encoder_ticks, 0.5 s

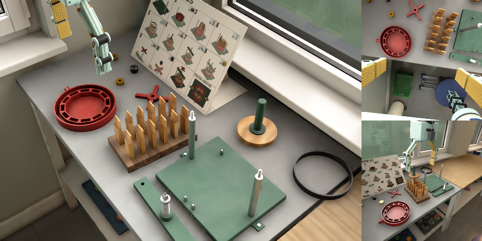R joints -41 34 90 0 55 41, 644 538 331, 0 0 -100, 0 -100 0, 176. Torso joints 158. Base. Camera 323 -236 906, 44 55 -71, 78 -63 -1
1578,2438,3074,2050,2678,2517,176,158,0,0,2048

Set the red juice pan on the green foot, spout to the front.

1577,2438,3074,2048,2680,2519,176,158,3,106,2048
